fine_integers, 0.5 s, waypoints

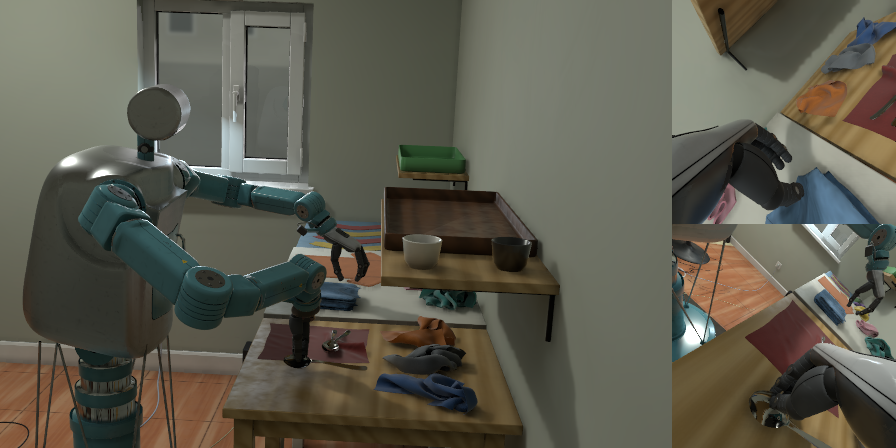R 477 -109 39, 0 -16 -99, 0 99 -16, 0, tips 16 39 124, 23 50 125, 4 51 125. L 575 341 102, 10 -2 -99, -97 21 -11, 31, tips 15 -23 124, 21 -70 126, 4 -70 126. Base. Camera 614 -1861 710, -4 98 -21, 100 4 4
47713,-10915,3867,-72,-31307,2518,0,1569,3910,12441,2284,4997,12528,441,5106,12538,57505,34077,10246,-19282,23926,-1276,3130,1538,-2346,12427,2114,-6978,12566,423,-6975,12555,0,0,0

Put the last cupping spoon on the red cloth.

47733,-10878,5030,-79,-31301,2512,0,1723,5491,11866,1963,4026,12114,404,4591,12300,57524,34060,10251,-19282,23925,-1274,3098,1472,-2335,12500,2112,-6985,12564,427,-7039,12552,39,-2,-1
